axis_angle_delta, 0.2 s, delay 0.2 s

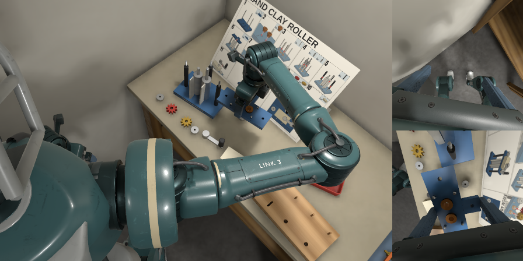R 382 -470 156, 0 0 -100, 76 -66 0, 90. L 295 62 21, 17 -3 -99, -21 -98 -1, 110. Base. Camera -110 -255 981, 44 -6 -89, -8 -100 3

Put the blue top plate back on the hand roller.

right position: 5.6 4.3 6.1; rotation: 0.28 0.86 0.42 0.1; gripper: 8.2
left position: 0.0 0.0 0.0
base: 0.0 0.0 0.0
